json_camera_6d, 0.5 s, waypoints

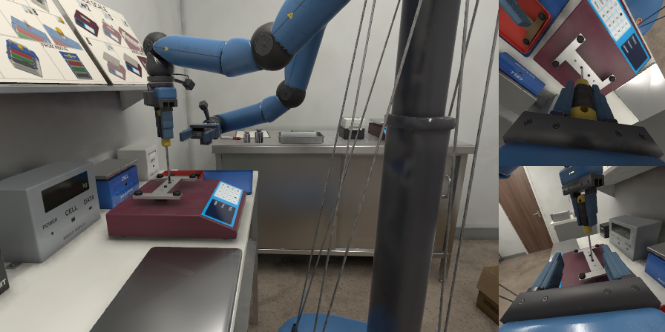R -176 -93 984, -24 30 -92, -97 -5 24, 70. L -232 -90 850, 1 97 25, 55 20 -81, 32. Base. Camera 363, -1 -97 -25
{"right": {"position": [-0.176, -0.093, 0.984], "rotation": [-0.022, -0.953, -0.301, -0.969, -0.053, 0.240], "gripper": 0.070}, "left": {"position": [-0.232, -0.090, 0.850], "rotation": [0.835, -0.145, 0.530, 0.549, 0.198, -0.812], "gripper": 0.032}, "base": [0.000, 0.000, 0.000]}

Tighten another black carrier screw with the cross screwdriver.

{"right": {"position": [-0.177, -0.093, 0.984], "rotation": [-0.022, -0.953, -0.301, -0.969, -0.053, 0.240], "gripper": 0.070}, "left": {"position": [-0.231, -0.085, 0.851], "rotation": [0.142, -0.245, 0.959, 0.990, 0.026, -0.139], "gripper": 0.000}, "base": [0.000, 0.000, 0.000]}
